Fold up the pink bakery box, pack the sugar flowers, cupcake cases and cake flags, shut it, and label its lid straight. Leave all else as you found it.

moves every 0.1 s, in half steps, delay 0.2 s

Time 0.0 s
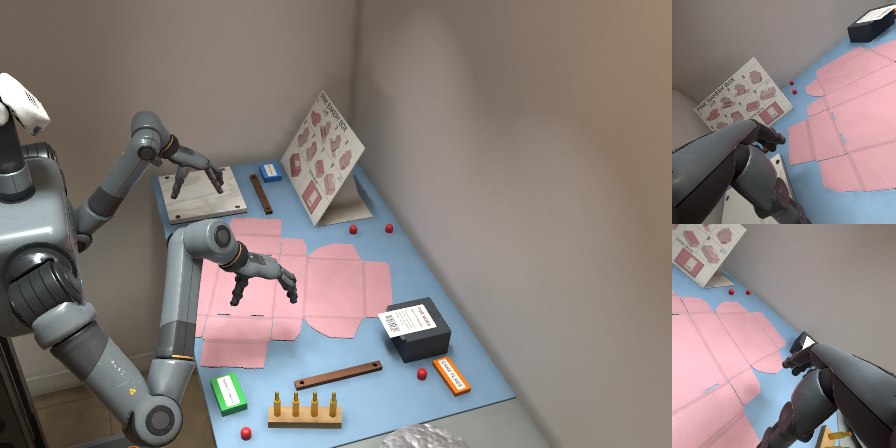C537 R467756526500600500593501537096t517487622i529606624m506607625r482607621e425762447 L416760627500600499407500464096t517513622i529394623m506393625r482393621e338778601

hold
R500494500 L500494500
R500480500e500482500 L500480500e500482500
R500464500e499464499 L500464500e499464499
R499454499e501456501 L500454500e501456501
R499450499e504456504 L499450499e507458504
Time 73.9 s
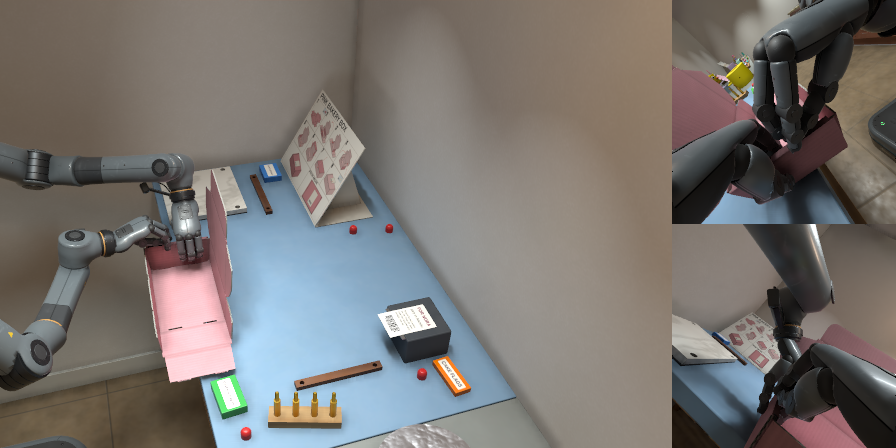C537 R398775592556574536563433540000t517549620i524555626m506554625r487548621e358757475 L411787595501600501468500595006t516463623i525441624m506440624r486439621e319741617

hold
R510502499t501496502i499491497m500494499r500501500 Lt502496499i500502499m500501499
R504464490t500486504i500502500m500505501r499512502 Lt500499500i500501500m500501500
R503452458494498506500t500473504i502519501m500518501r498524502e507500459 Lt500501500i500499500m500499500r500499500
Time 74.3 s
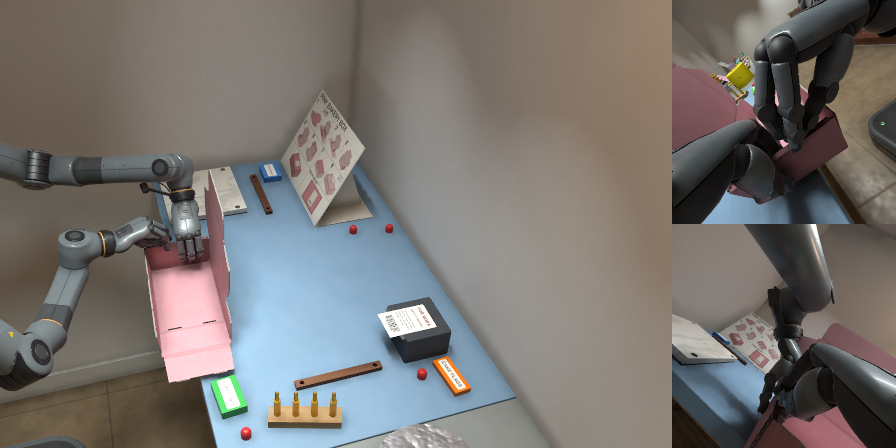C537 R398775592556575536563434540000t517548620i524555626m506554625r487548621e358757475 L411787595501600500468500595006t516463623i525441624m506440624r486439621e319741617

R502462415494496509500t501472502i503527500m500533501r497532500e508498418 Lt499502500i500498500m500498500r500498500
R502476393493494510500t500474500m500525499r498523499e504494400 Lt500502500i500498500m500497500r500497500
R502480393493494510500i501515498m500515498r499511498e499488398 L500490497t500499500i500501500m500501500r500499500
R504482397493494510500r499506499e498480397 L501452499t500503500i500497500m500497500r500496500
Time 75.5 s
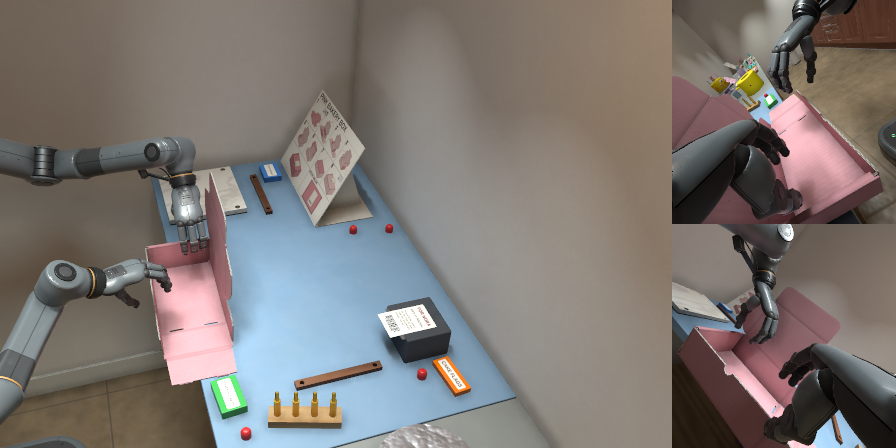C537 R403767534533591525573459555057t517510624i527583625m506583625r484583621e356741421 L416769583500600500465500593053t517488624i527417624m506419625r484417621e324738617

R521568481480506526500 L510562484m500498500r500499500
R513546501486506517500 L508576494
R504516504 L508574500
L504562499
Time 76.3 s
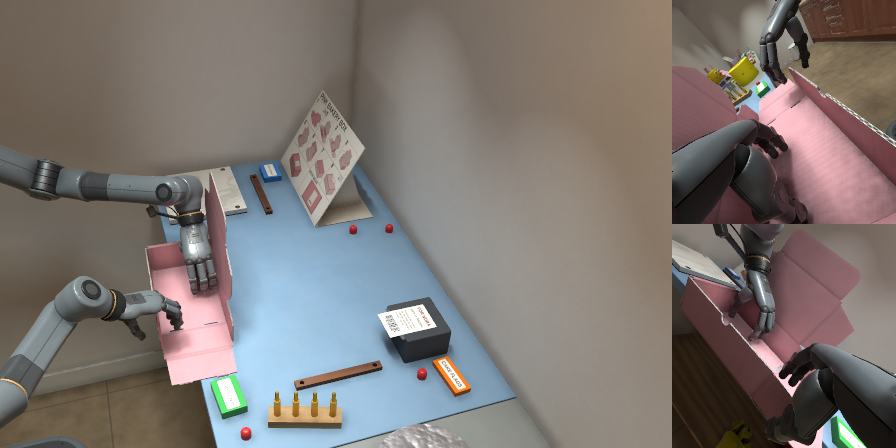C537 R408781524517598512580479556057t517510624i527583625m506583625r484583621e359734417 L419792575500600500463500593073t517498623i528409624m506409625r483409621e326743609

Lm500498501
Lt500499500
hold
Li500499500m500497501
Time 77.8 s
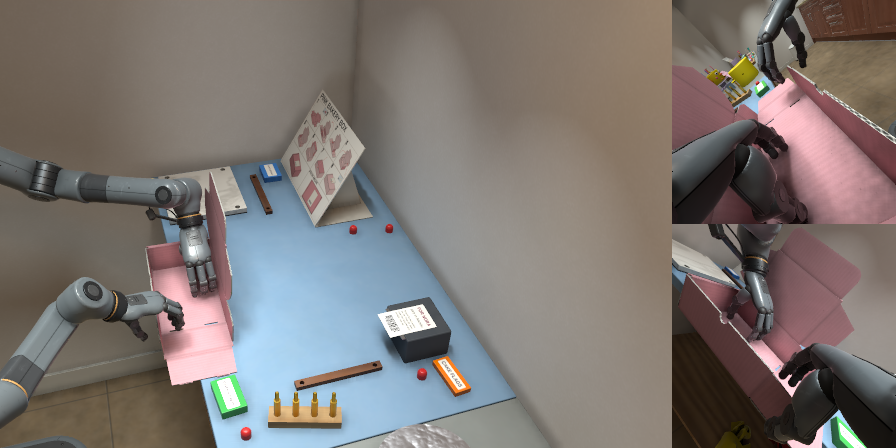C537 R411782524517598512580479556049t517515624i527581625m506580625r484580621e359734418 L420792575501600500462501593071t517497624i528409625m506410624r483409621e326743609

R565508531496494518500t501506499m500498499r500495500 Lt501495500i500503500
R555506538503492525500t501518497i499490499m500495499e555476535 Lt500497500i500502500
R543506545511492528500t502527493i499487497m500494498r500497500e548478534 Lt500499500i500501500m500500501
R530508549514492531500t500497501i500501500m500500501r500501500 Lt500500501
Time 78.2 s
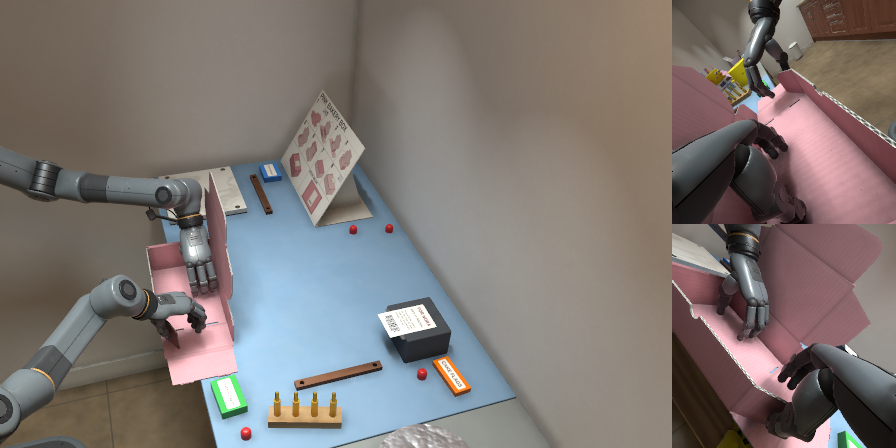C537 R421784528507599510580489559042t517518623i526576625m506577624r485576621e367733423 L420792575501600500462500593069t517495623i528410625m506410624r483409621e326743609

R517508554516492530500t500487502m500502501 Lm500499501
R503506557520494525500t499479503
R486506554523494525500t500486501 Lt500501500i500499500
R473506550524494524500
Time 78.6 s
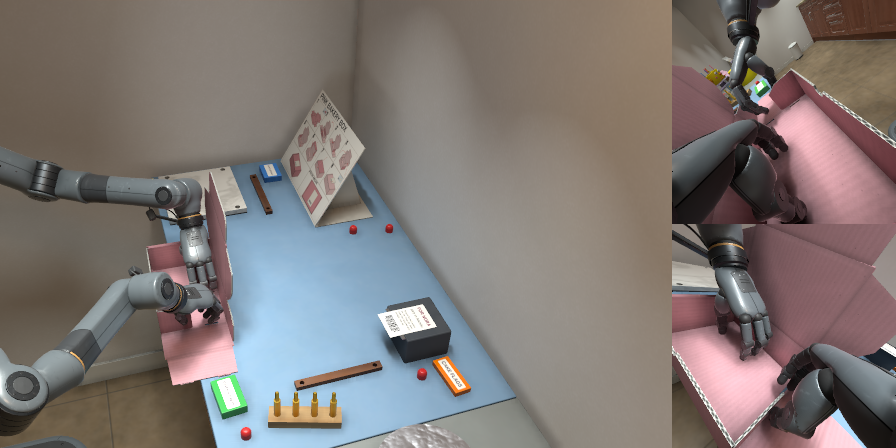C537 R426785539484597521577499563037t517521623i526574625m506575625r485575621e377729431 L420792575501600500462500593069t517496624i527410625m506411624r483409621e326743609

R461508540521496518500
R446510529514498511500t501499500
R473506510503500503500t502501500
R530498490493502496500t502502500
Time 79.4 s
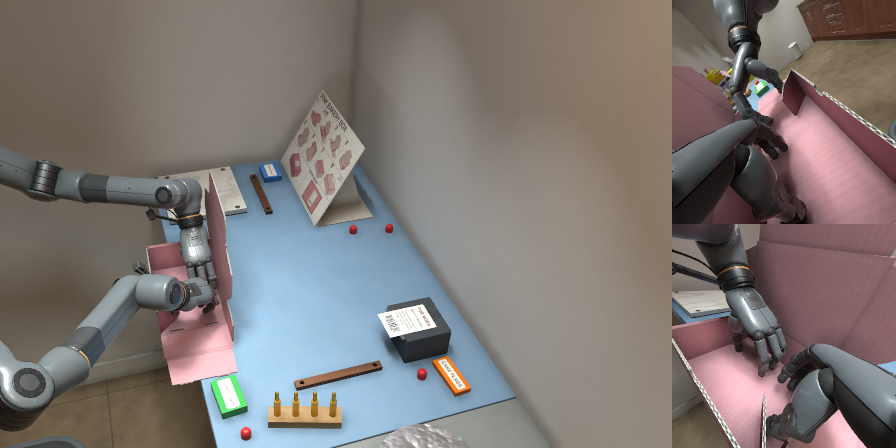C537 R424786544477593527577500564045t517514624i526576625m506576625r485576621e377731434 L420792575501600500463500593069t517496624i528410625m506411624r483409621e326743609

R518492439484510482500t500505500i500495500m500495500r500495500
R543484433496514496500t499505500e493470462
R563478430503518506500t499505500e498456462
R569476427504518510500t500504499i500498499
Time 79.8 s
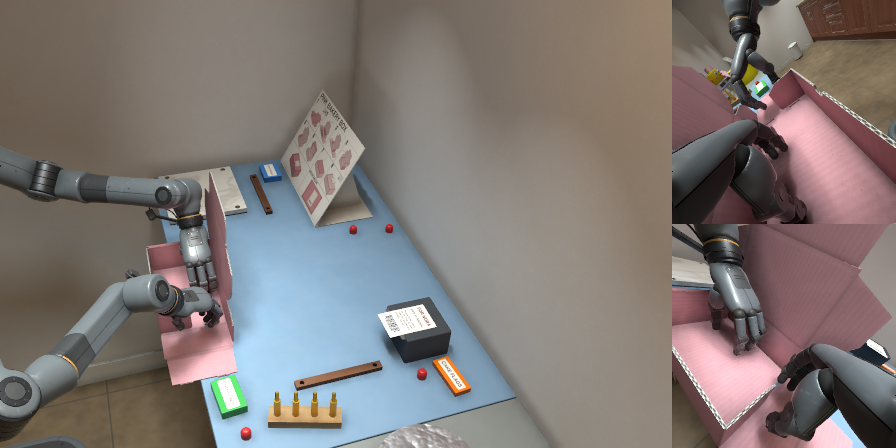C537 R429783530491598518581496559037t517519624i526572625m506572625r485572621e374727426 L420792575501600500463500593069t517495624i528410625m506410624r483409621e326743609

R573488446501514507500t501512498i499493499m500497499
R582508477497510503500t500501500i500499500m500500499
R572520518494506500500i500501500m500501500
R543522559494502497500
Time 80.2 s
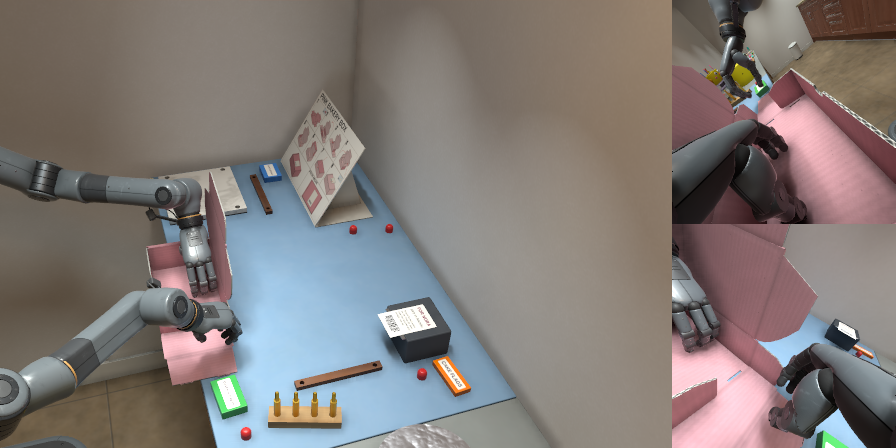C537 R442780518489597521587499550026t517527623i525568624m506569624r485571621e375721422 L420792575501600500462500593069t517496624i528410625m506411624r483409621e326743609

R500516557493502496500i500502500
R462510519490500496500
R438506498487500493500
R431506505486500492500
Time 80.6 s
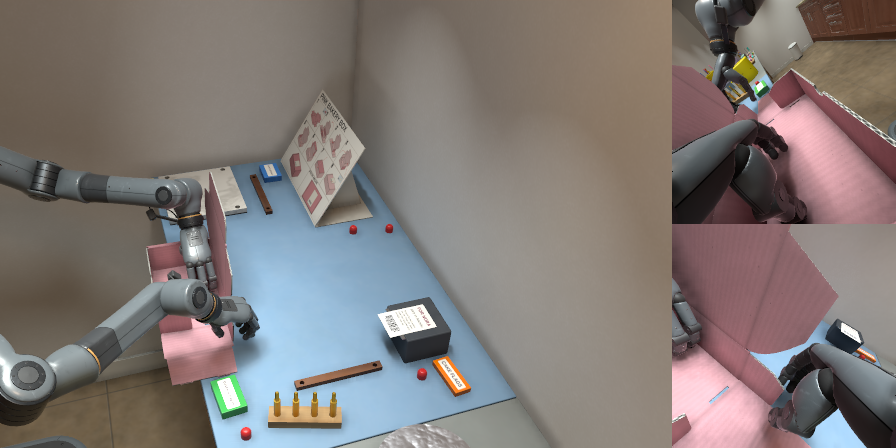C537 R446784526491598516588500548031t517523624i526571624m506571624r485571621e379725432 L420792575501600500463500593069t517495624i528410625m506410624r483409621e326743609

R435508526483500492500
R442510547482500490500
R455508562487500487500e510526544
R469510571498500484500e506530545
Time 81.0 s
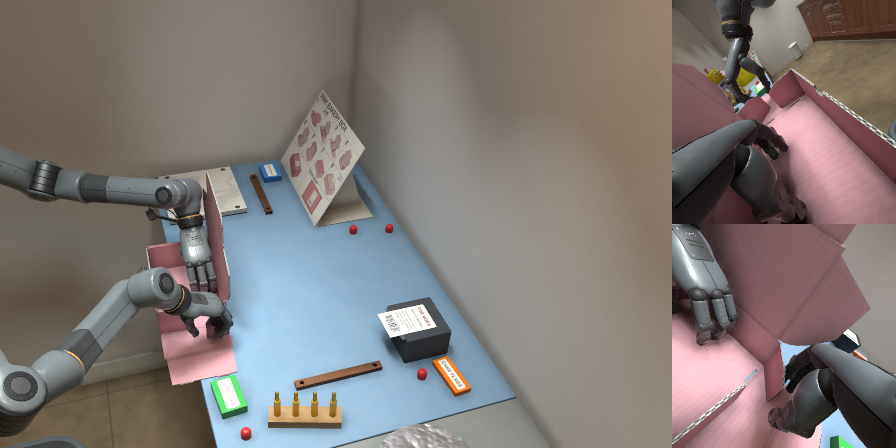C537 R433784528498600505588499548032t517523624i526571624m506571624r485571621e377728430 L420792575501600500463500593069t517496624i528410625m506411624r483409621e326743609

R491510572507498482500i500499501
R512510571511498480500
R519510555508500483500
R511508528
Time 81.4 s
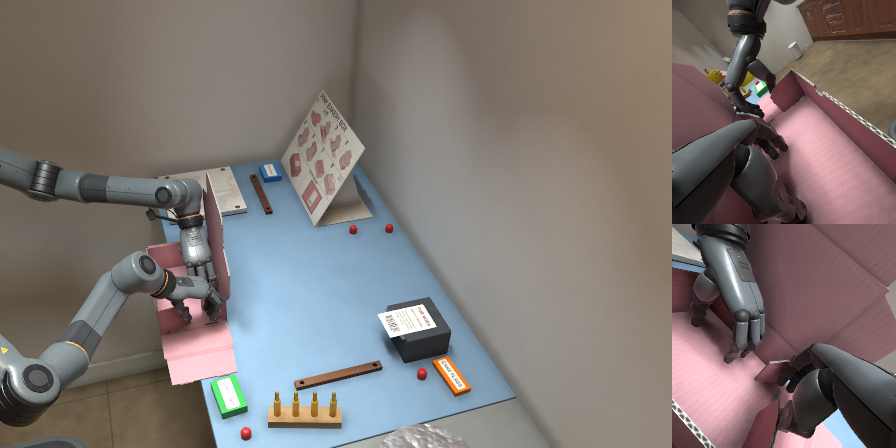C537 R428785542511599506587488548031t517523624i526570625m506571624r485571621e377735440 L420792575501600500463500593069t517496624i528410625m506411624r483409621e326744609

hold
hold
R497468483497498506500t500499500i500502500m500504501r500502500
R490436465496498510500t500493500i501508500m500511501r499507500 L497524506
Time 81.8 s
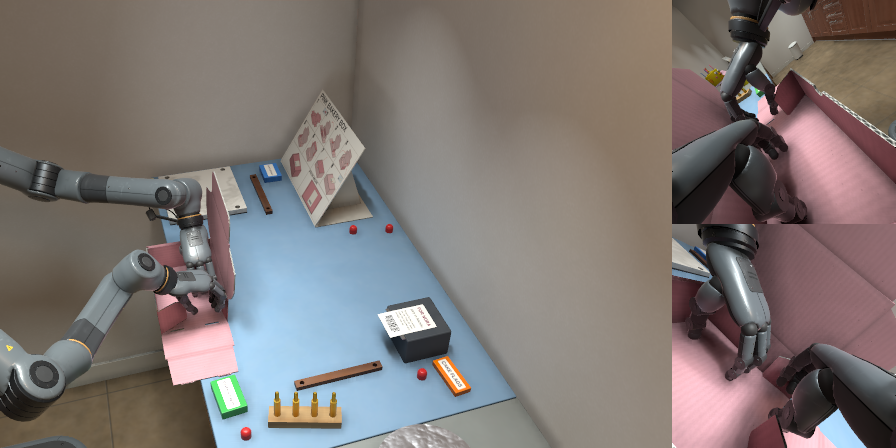C537 R430786548517598508586481547030t517523624i526570625m506569624r485571621e377739445 L420792575501600500462500593069t517496624i528410625m506411624r483409621e326743609

R493426451496498507500t500487500i501513499m500515500r499512500e511452449
R500434441499494504500t500486500i501515499m500515499r499513500
R505462424504490496500m500508500
R504492414508488486500i500505500m500503500
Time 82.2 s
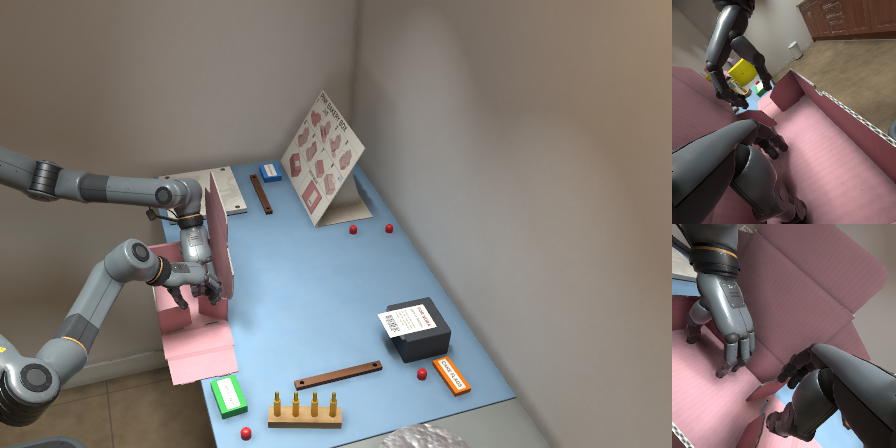C537 R428773539513599507586485549049t517515624i526579625m506581625r485579621e378733438 L420792575501600500462500593069t517496624i528410625m506410624r483409621e326743609

R494510418513490479500i500501500
R484518431517492474500
R477526441518494473500
R474528449518496473500
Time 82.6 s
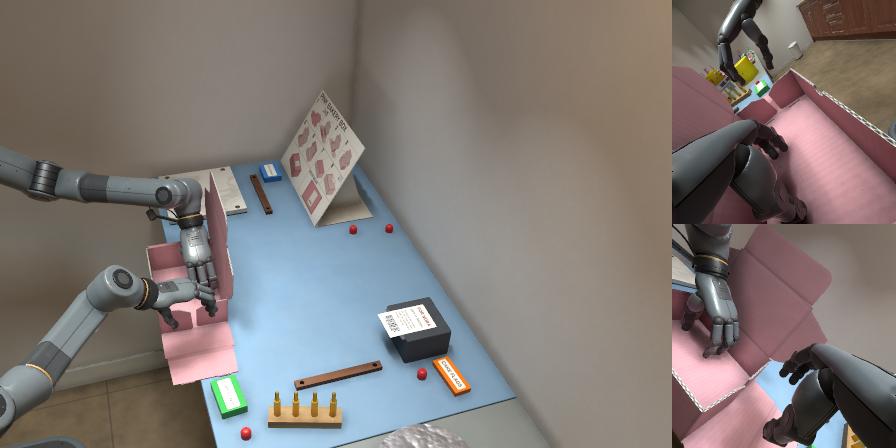C537 R426771521527595518578468553063t516507624i527586625m506587625r484586621e363726415 L420792575501600500462500593069t517496624i528410625m506411624r483409621e326743609

R474530452520496474500
R474530455520496474500
R480530463514498480500e376564509
R490528476510498487500e398556526
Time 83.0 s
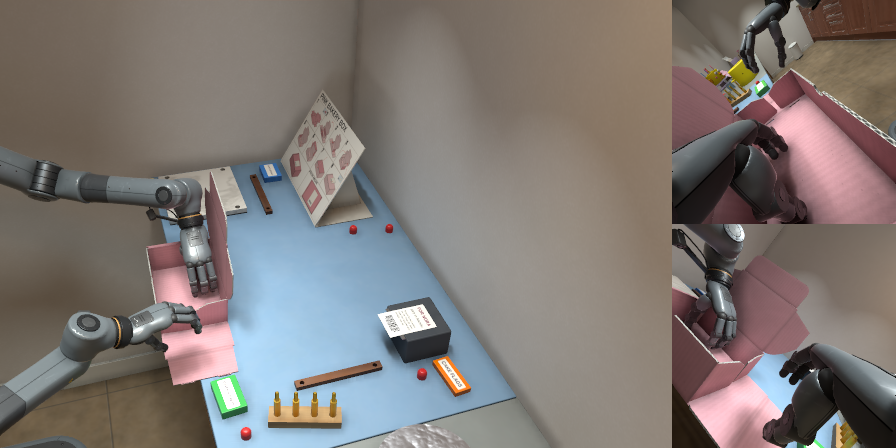C537 R421775510545583533567445549063t516507624i527586625m506587625r484586621e338735408 L420792575501600500462500593069t517496624i528410625m506411624r483409621e326743609

R496524484508498489500e404558543
R496524487507498490500e390568571
R493524484506500491500e375576612
R494546483504500493500
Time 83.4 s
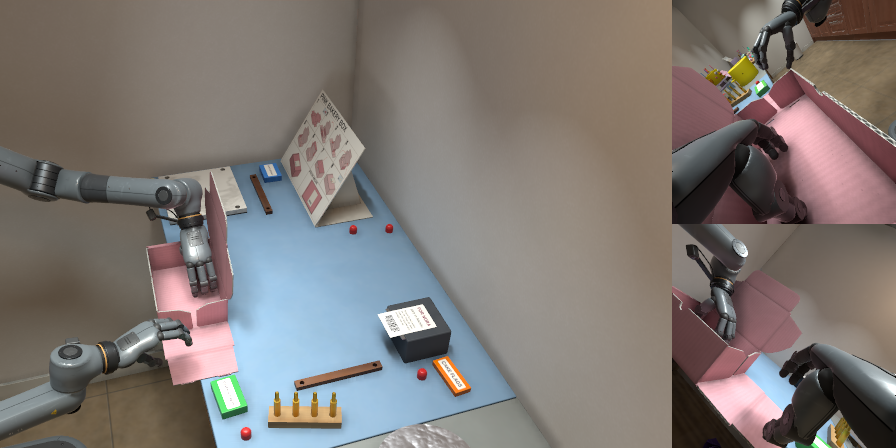C537 R418779506551577538561436546063t516507624i527586625m506587625r484586621e322745413 L420792575501600500462500593069t517496624i528410625m506411624r483409621e326743609

R499570490506500491500e416552650
R501572499507500493500e458528611
R503538503
hold
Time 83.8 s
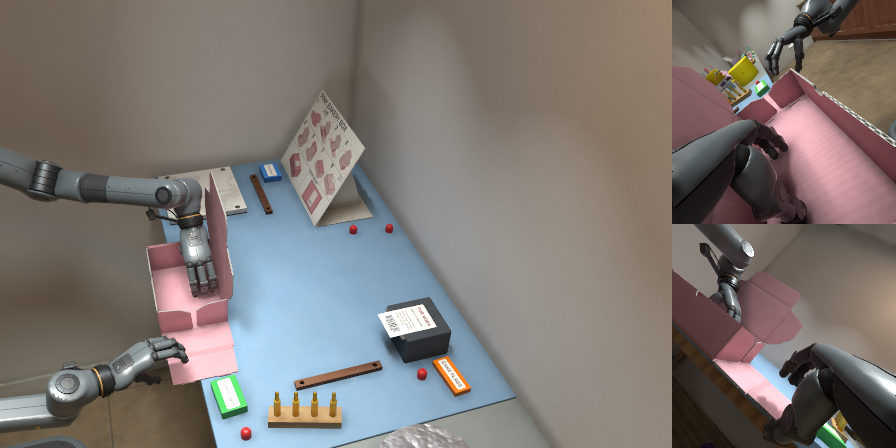C537 R417790503556572541557430543063t516507624i527586625m506587625r484586621e298759442 L420792575501600500462500593069t517496624i528410625m506411624r483409621e326743609

R504502501
hold
R516502507
R541502515e542510486
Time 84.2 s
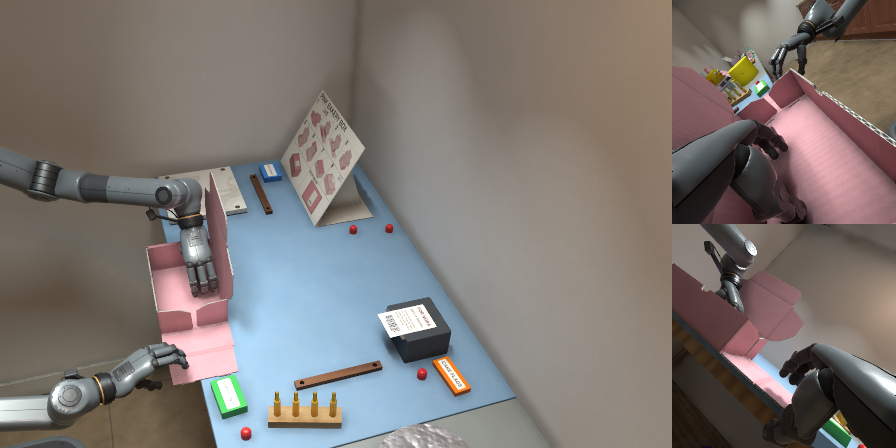C537 R417793503557571542556429543063t516507624i527586625m506587625r484586621e297760448 L420792575501600500462500593069t517496624i528410625m506411624r483409621e326743609

R560498519r500501500e565512477
R558484515500498500500e565506471
R544466510501498501500t500498500i500501500m500501500r500502500e555496459
R526446508501498504500e551482435
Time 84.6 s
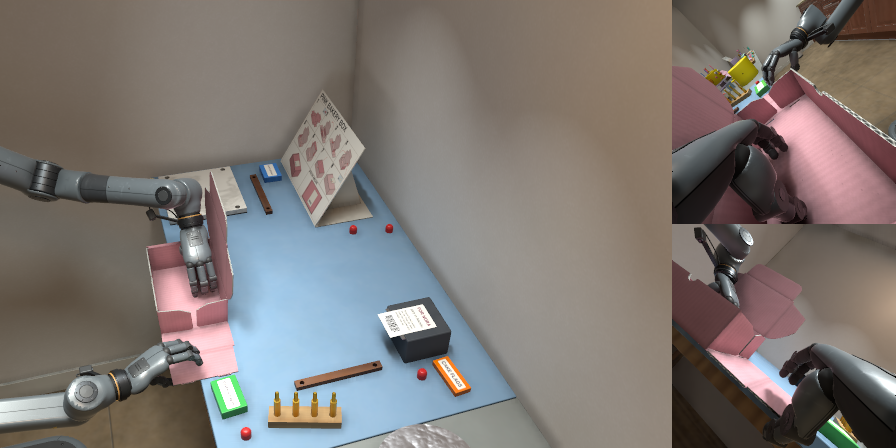C537 R426792506557571543556429543063t516507624i527586625m506587625r484586621e305762445 L420792575501600500462500593069t517496624i528410625m506411624r483409621e326743609

R511434511501498507500t500498500i500503500m500503500r500503500e553468415
R506430517503500508500
R503434525501502510500t500498500i500503500m500503500r500503500
R503434534501506513500e608414407
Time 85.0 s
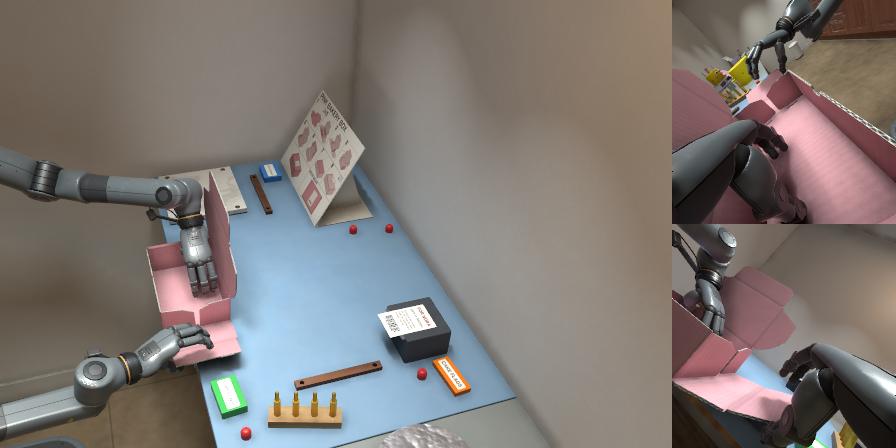C537 R430778508553572544559431542070t517502623i527589625m506589625r484589621e320755426 L420792575501600500462500593070t517496624i528409625m506410624r483409621e326743609

R503440540499510516500t499499500i500503500m500503500r500503500
R502446547499512518500
R500454551499516521500t499500500i500503500m500503500r500503500
R499462555496522524500
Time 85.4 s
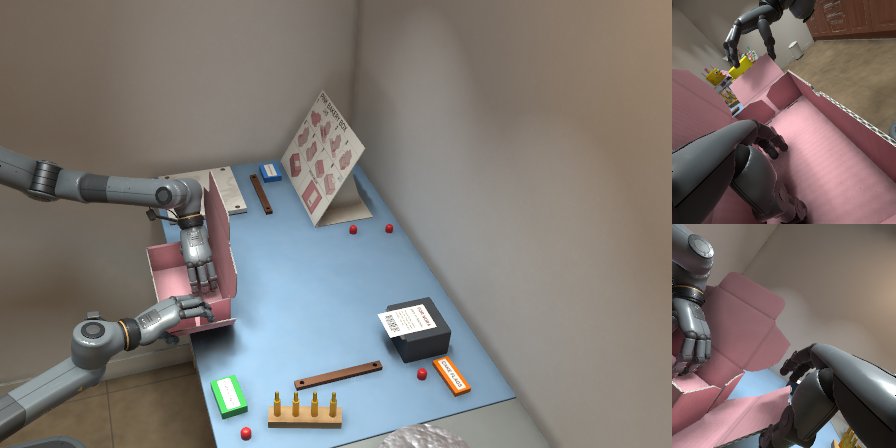C537 R429766515548577542567437538076t517499623i528591625m506591625r483592621e338741413 L420792575501600500462500593070t517496624i528409625m506410624r483409621e326743609

R499470555497524525500t500499501i500503500m500503500r500503500
R497482554499524527500t501499501
R497490551500524525500t501498501i500503500m500503500r500503500
R499496547500524525500e541528569
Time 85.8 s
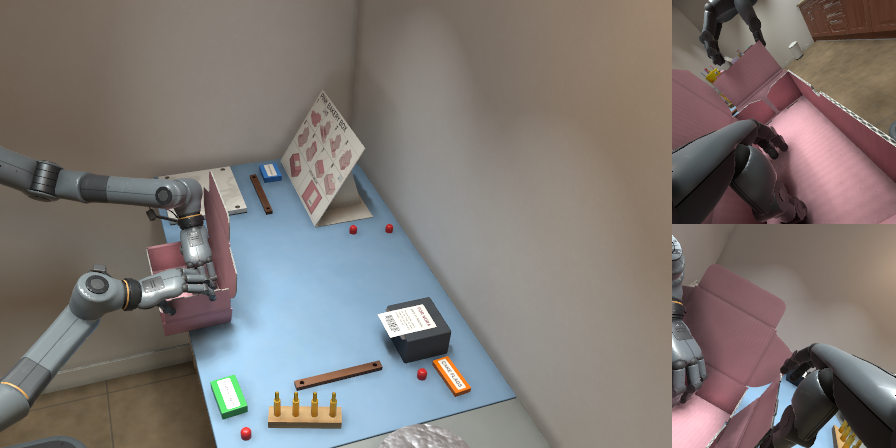C537 R428758527538586534585453525081t516497624i528595625m506595625r483595621e359738420 L420792575501600500462500593070t517496624i528409625m506410624r483409621e326743609

R500504540499520527500e539518563
R506510525496510530500t502501500
R509516517496500535500t501502500i500499500m500499500r500499500
R506520514495494537500t501504501i500496501m500498500
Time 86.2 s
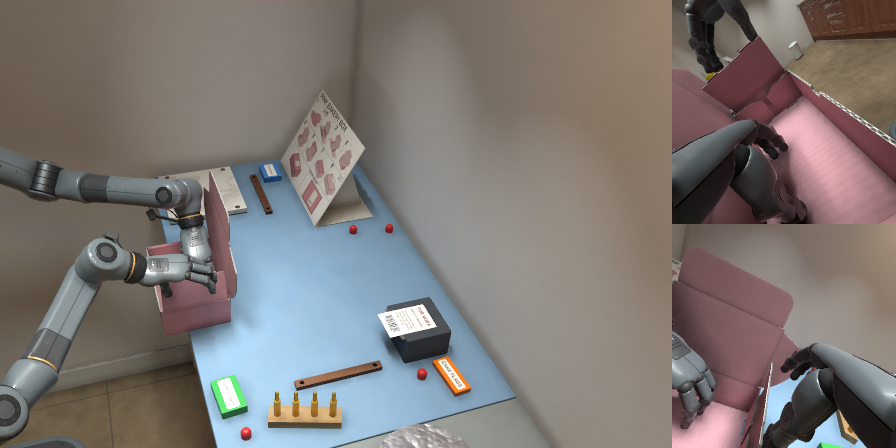C537 R427758534526592529594469513085t516496624i528596625m506597625r483597621e365741431 L420792575501600500462500593070t517496624i528409625m506410624r483409621e326743609

R499520513495492531500t501513502i499491501m500495500r500496500
R487520510496490516500t501524501i499485501m500492500
R479518510497486503500t502523500i499487500r500495500
R475518511497482497500t503527497i499486499m500491499
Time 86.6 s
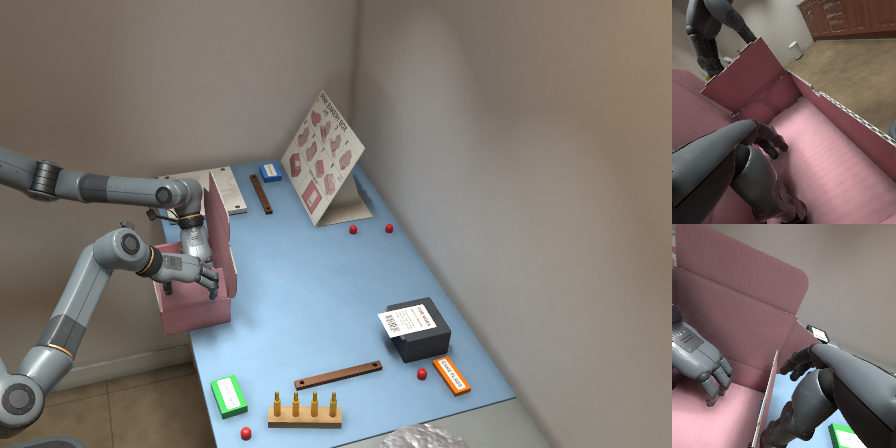C537 R425762537502596526598492518073t516503625i528590626m506593625r483594621e371740436 L420792575501600500462500593070t517496624i528409625m506410624r483409621e326743609

R479518513494478497500t503521495i499488498m500491499
R486518514490470499500t500480498i501511499m500503500
R493514513487466499500t499473500i502516499
R500512511487464496500i502519499
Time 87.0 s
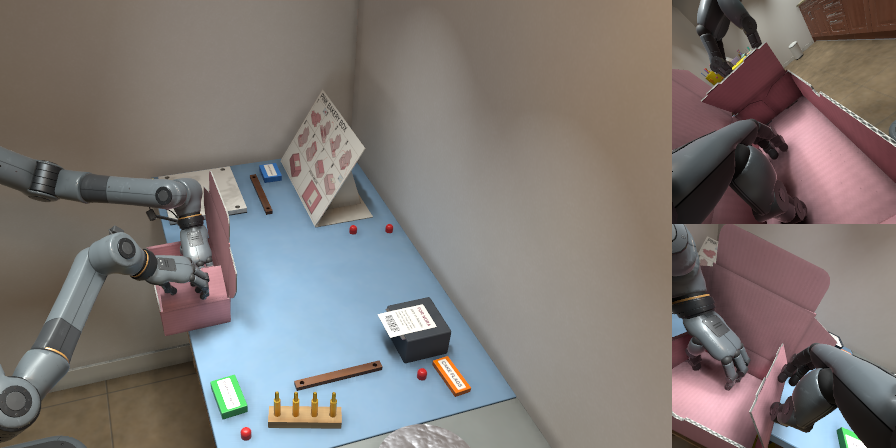C537 R420765538500597523594492533030t518532622i526575625m506583624r483591621e370740434 L420792575501600500462500593070t517496624i528409625m506410624r483409621e326743609

R504514510487464496500i501513499
R506516508489464494500i501509499e520472494
R507514507490464493500i500505499e518470493
R510514507490464493500i500501500
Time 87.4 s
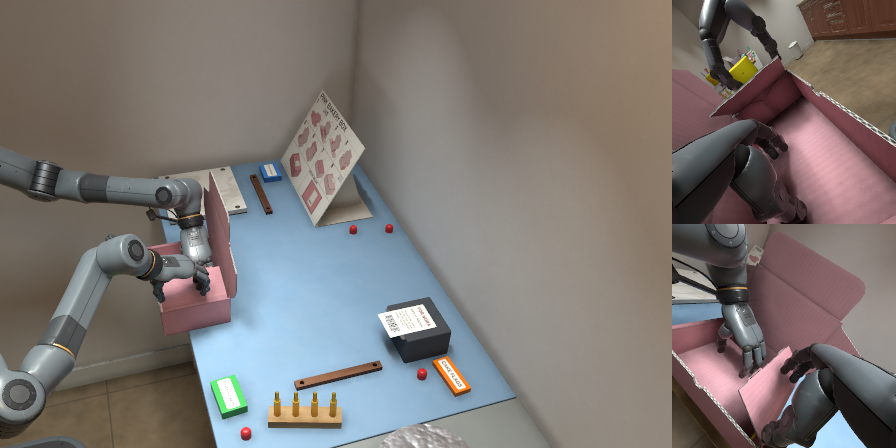C537 R419768540499599512579493561073t517504623i528595624m506590625r483591621e375734433 L420792575501600500462500593070t517496624i528409625m506410624r483409621e326743609

R510514507493464493500i500499500
R509516506493464493500i500497501
R510516504496464493500i500496501
R513516504500464494500i499494501
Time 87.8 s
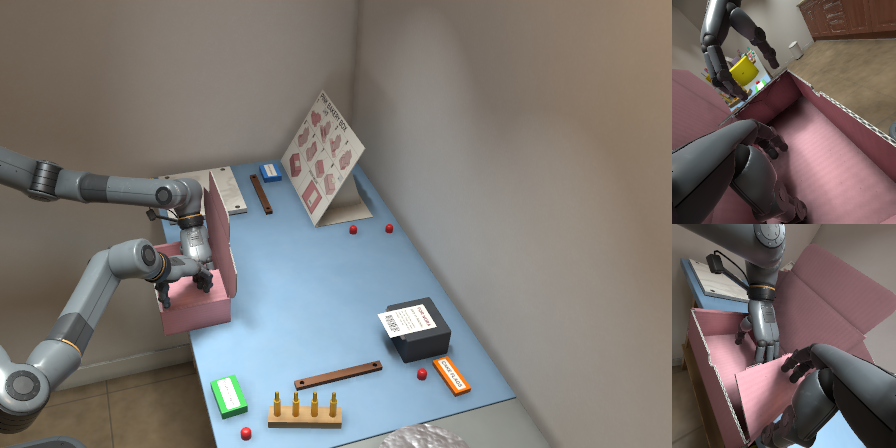C537 R421770540502600507559493581074t517503623i528597624m506590624r483591621e378728432 L420792575501600500462500593070t517496624i528409625m506410624r483409621e326743609

R514518506503462494500i499494501
R514520506506462494500i499494501
R516518504507464496500
R516518504507464496500i500496500
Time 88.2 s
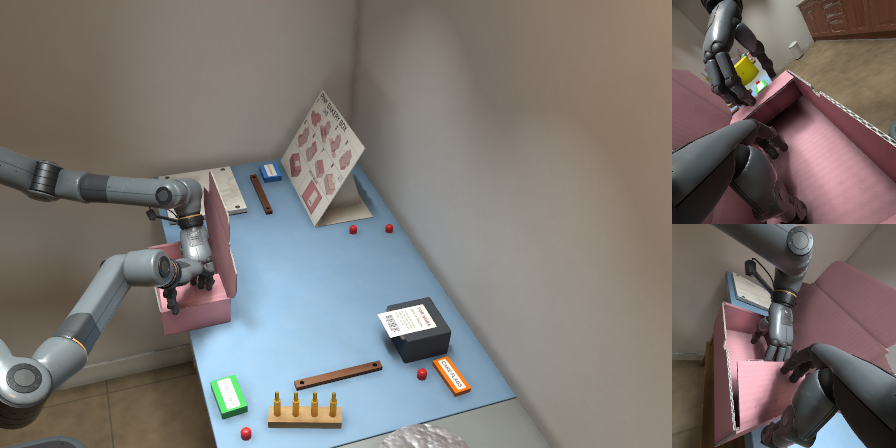C537 R422773541505599509537490592072t517503623i528592625m506590624r483591621e379725431 L420792575501600500462500593070t517496624i528409625m506410624r483409621e326743609

R516518504506462497500
R516520504504462499500i500499500
R514520506503462500500i500502500
R513520507501462504500
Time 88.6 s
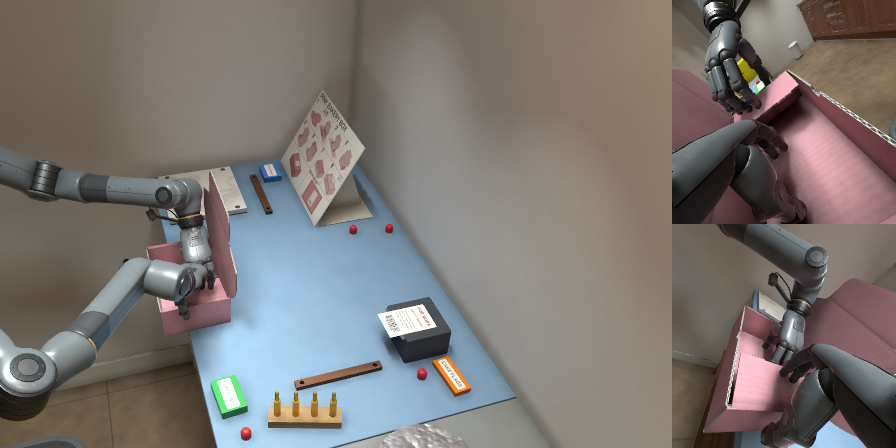C537 R425776542505599516509484598069t517503623i527588625m506590624r483591621e382720432 L420792575501600500462500593070t517496624i528409625m506410624r483409621e326743609

R511520508501462504500
R510520510501462504500
R509516508500468503500
R506508506500482503500
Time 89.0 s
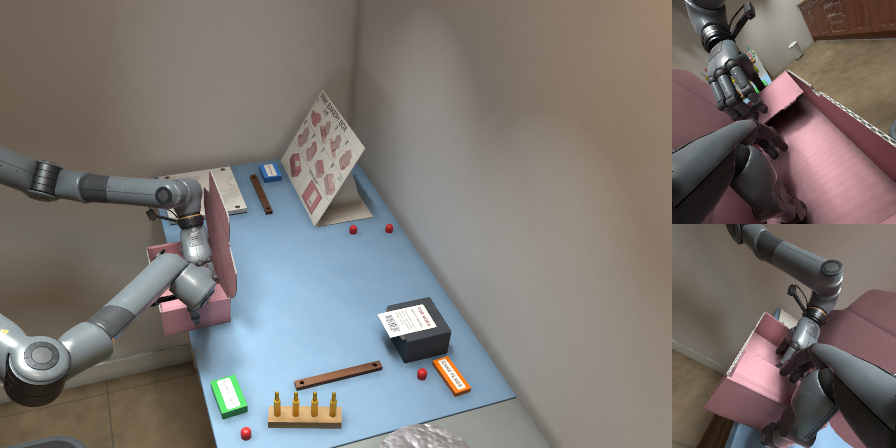C537 R427781543497598519478481596071t517503623i527590625m506591624r483591621e387721441 L420792575501600500462500593070t517496624i528409625m506410624r483409621e326743609

Rm500499501
hold
hold
R506508503496498499500t500504500i500497500m500500499r500496500
R509510506t500509500m500498499r501494500
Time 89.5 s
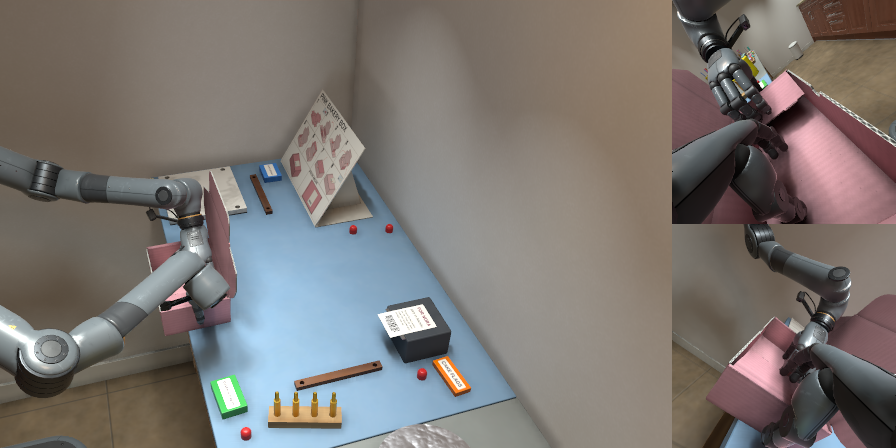C537 R427781543494598519471480594071t517503623i527590625m506591625r483591621e388722444 L420792575501600500462500593070t517496624i528409625m506410624r483409621e326743609

R510510510494498500500i500497500
R510512507493498499500t500507500i500496500m500497500r500496500
R509512506491498497500t500505500i500495500m500496500r500496500
R507514501491500497500t500505500i500495500m500495500r500496500
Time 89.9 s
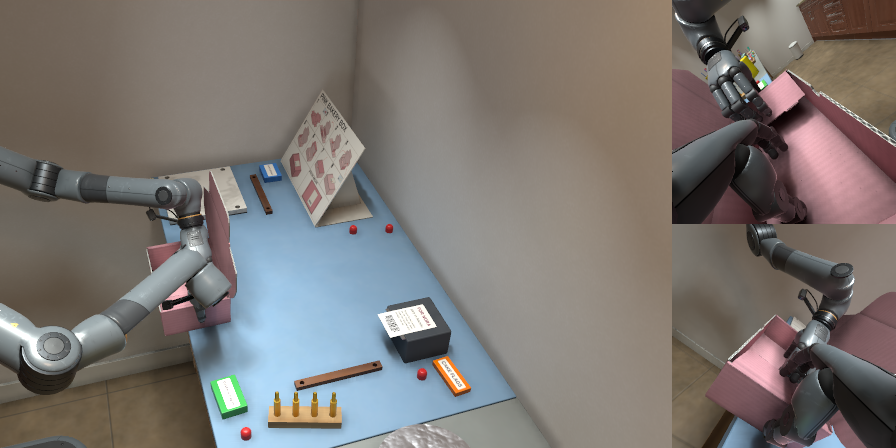C537 R428782544495598517469482594063t517510623i527588625m506590624r484586621e389722447 L420792575501600500462500593070t517496624i528409625m506410624r483409621e326743609

R506514500491500497500t500504500i500495500r500496500
R506514500491500497500t500504500i500495500m500496500r500499500
R506514500491502497500t500503500i500495500m500496500r500499500
R504514499491502497500t500503500i500495500m500496500r500499500 L494520506
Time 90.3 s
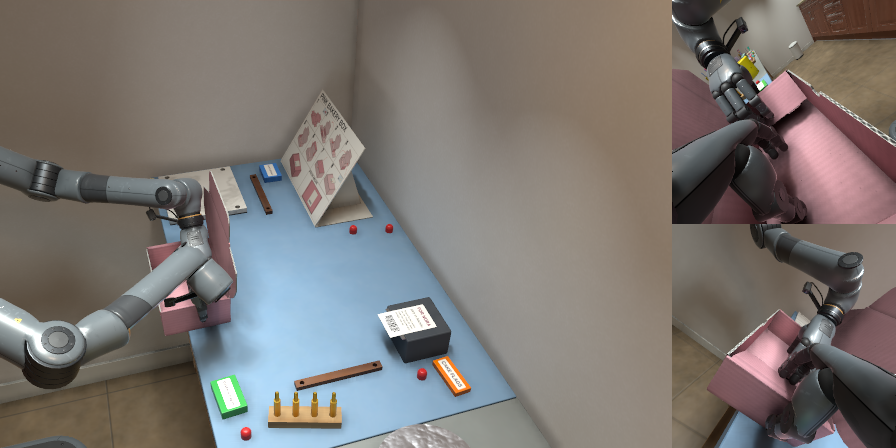C537 R429784544496599511468488594053t517515623i527584625m506586624r484582621e389721449 L420792575501600500462500593070t517496624i528409625m506410624r483409621e326743609

R506512497491500497500t500503500i500495500m500496500 L494500506t500502500i500499500m500498500r500499500
R507510496493500499500t500503500i500495500m500496500 L496478504t500505500i500498500m500496500r500497500
R504510496496500499500t500504500r500499500 L500476503t500505500i500496500m500496500r500496500
R500510494496500499500i500496500m500497500 L500484500
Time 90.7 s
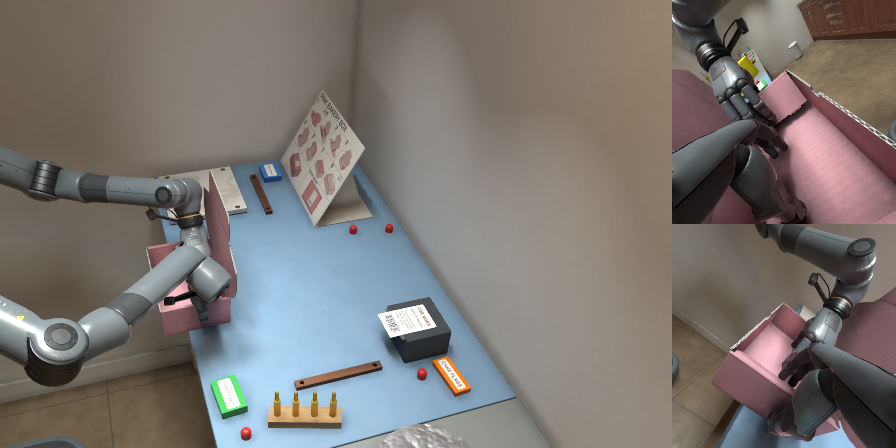C537 R429786543499600505468495595046t517519623i527580625m506581624r484581621e390720450 L420792575500600500462500593071t517496624i528409625m506409624r483409621e326743609

R500506492496500499500t500504500i500496500m500497500 L499496499
R501504493496500499500t500504499i500496500m500497500r500499500
R503504494t500504499i500496500m500497500
R501504496t500504499m500497500
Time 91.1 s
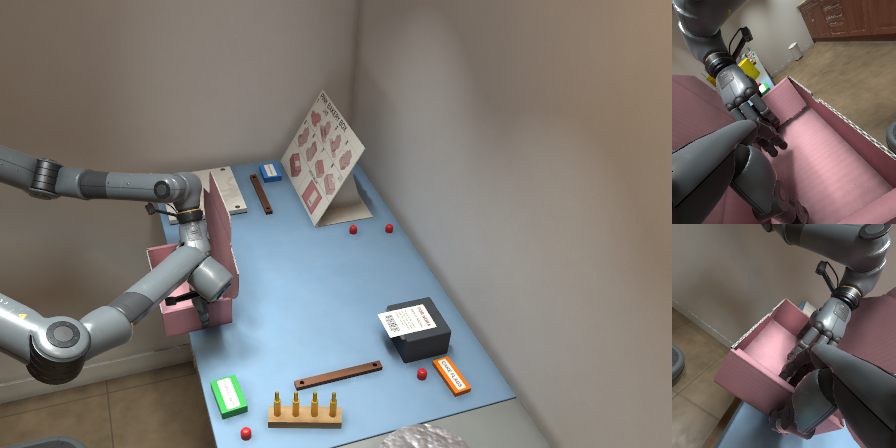C537 R430788542500600502468498595038t517522623i526576625m506578624r484580621e390720450 L419789576500600500462500593080t517501624i528405625m506405624r483405621e326743610

R501502496499500499500t500504500i500495500m500497500r500498500
R503500494t500505499i500495499m500496499
R501500496t501507499i500494499
Rt501508499i500494499m500496500r500498499
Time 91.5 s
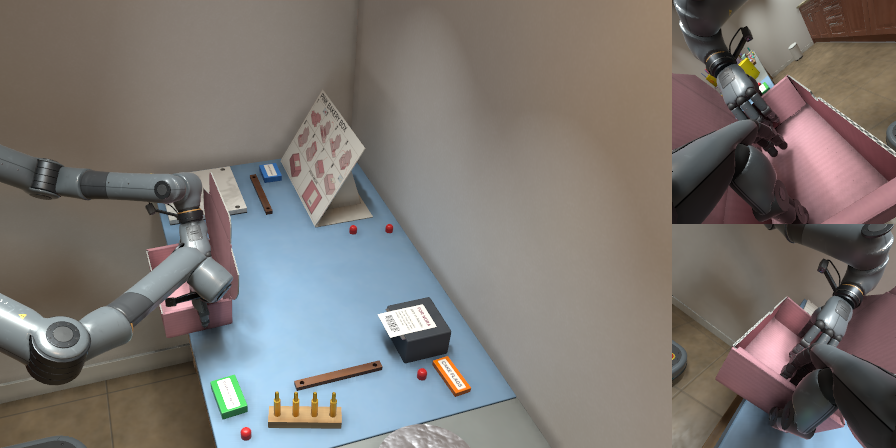C537 R430788541500600500468500595034t517525623i526574625m506576624r485579621e390720449 L419789576500600500462500593080t517501624i528405625m506405624r483405621e326743610

Rt501509498i500494499r500498499
Rt501509498i500494499m500496500
Rt501510498i499493499m500495499r500499500
Rt501509498i499492499m500495499r500499500
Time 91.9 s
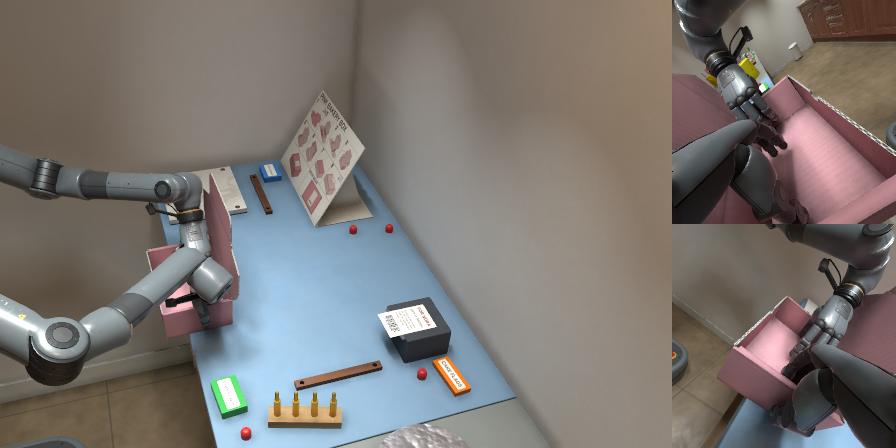C537 R431788540500600500468500595027t517529622i526571624m506573625r485576620e390720449 L420789576500600500462500593080t517501624i528405625m506405624r483405621e326743610

Rt501510498i499492499m500495499
Rt501511497i499491498m500494498r500498500
Rt501513496i499490497
Rt501514496i499490497m500494498r500498500
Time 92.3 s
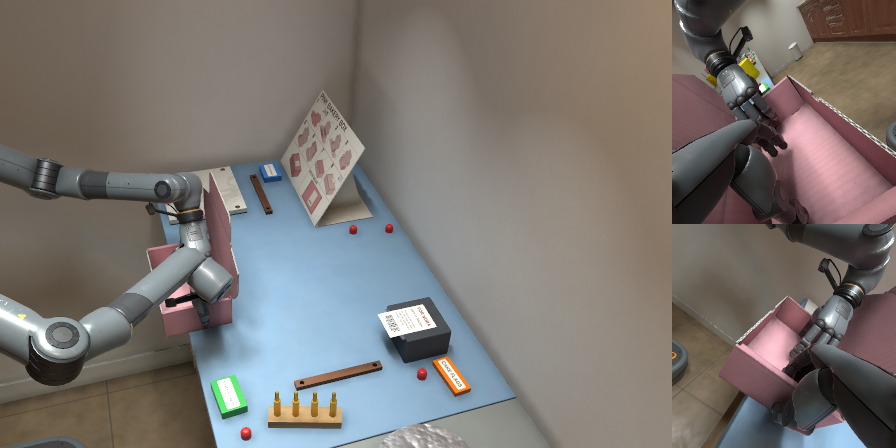C537 R431788540500600500468500595022t517531622i525569625m506570624r485575620e390720449 L420789576500600500462500593080t517501624i528405625m506405624r483405621e326743610

Rt501515495i499490497m500494498r500498500
Rt502516495i499490497r500498500
Ri499489497m500494498r500498500
Rt502517495m500493498r500498500
Rt502518494i499488497r500498500
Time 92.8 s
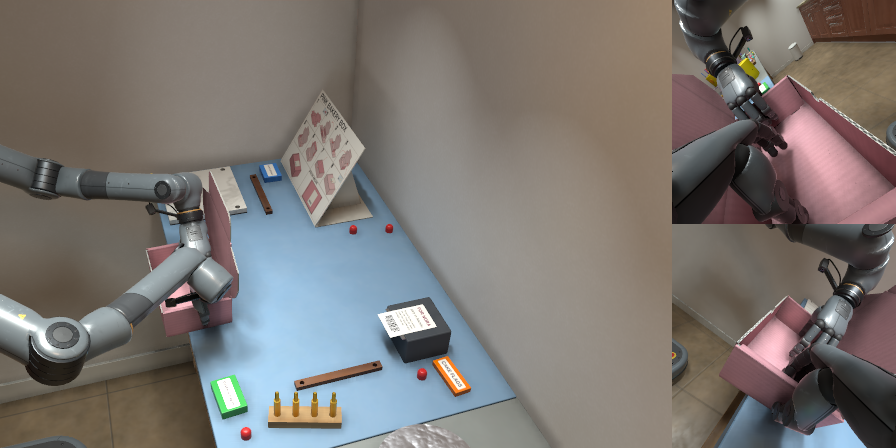C537 R431788540500600500468500595020t517532622i525567624m506569624r485572620e390720449 L420789576500600500462500593080t517501624i528405625m506405624r483405621e326743610

Rt502519494i499487497m500492498r500498500
Rt502520493i499486496r500498500
R499500499t503521492m500491497r500497500
R494500497t503523491i499485495m500491497
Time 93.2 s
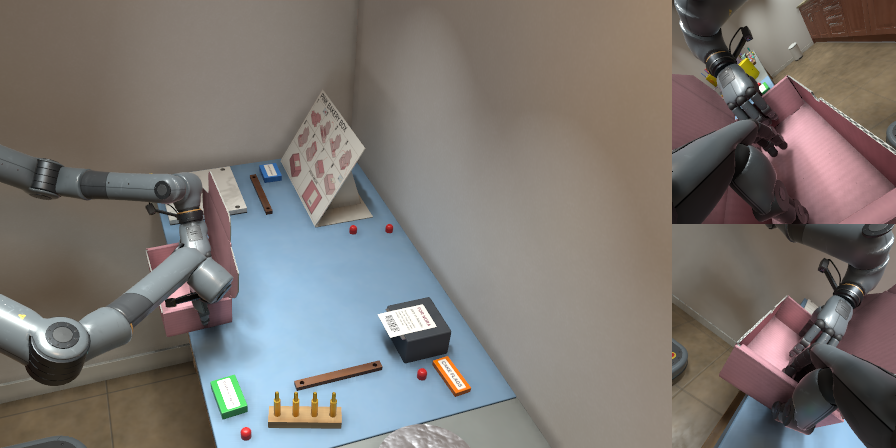C537 R431788541500600500468500595020t516532622i525567624m506569624r485570620e390720449 L420789576500600500462500593080t517501624i528405625m506405624r483405621e326743610

hold
Rt503525491i499484495m500490497r500497499
hold
Rt503526490i499483495m500490497r500497499
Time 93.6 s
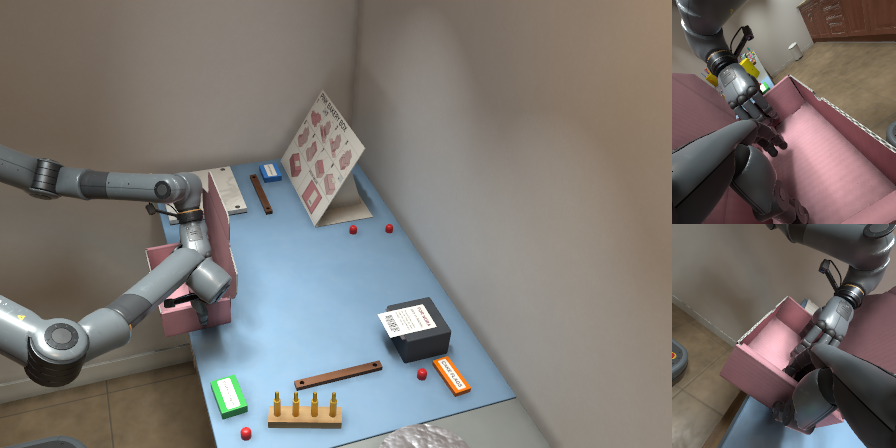C537 R430788540500600500468500595018t517533622i525566624m506568624r485569621e390720448 L420789576500600500462500593080t517501624i528405625m506405624r483405621e326743610

Rt503525489i499482494m500490496r500497500
R500498500m500490496
hold
Rt503519492i499485495m500492498r500497500
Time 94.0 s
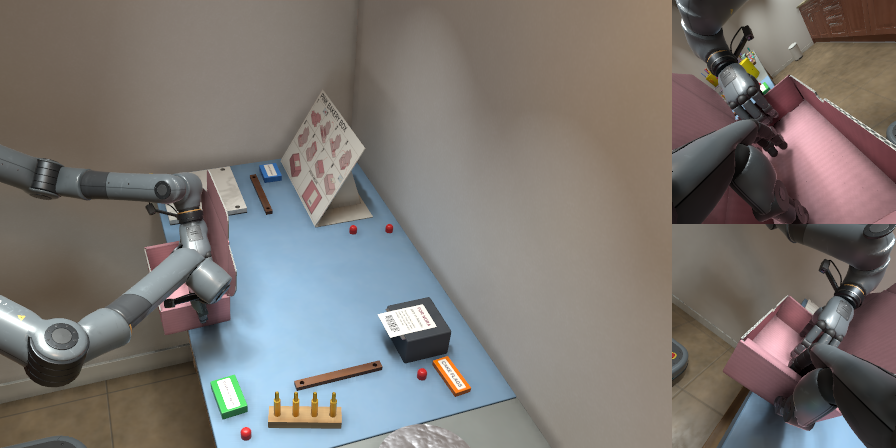C537 R430788540500600500468500595004t517541620i525561623m506563623r486565620e390720448 L420789576500600500462500593080t517501624i528405625m506405624r483405621e326743610

hold
Ri499484494m500491497
Rt504521491i499484494m500490497r500497499
hold
hold
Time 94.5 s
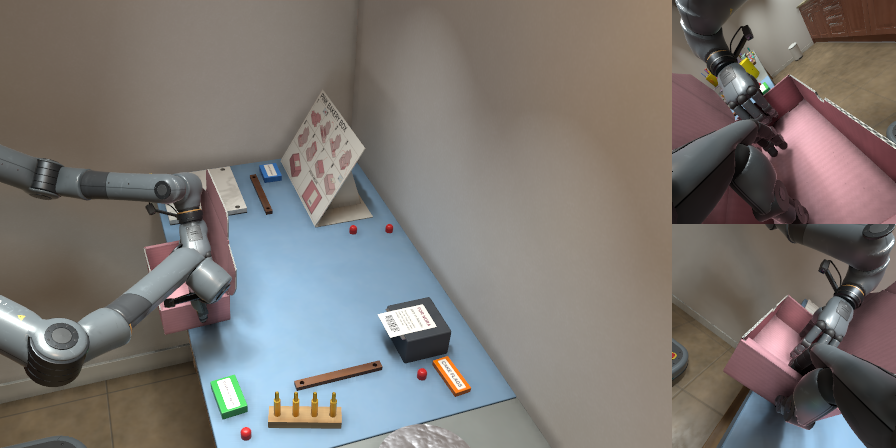C537 R430788540500600500468500595004t516540621i525560624m506562623r486564620e390720448 L420789576500600500462500593080t517501624i528405625m506405624r483405621e326743610

Rt504523490i499484494
R500500500t503520492i499486495
R500504500t503516494i499489496m500493497r500499500
R500506500496500499500t502513495i499490496m500494497
R499506501484500496500t502511496i500492497m500495498
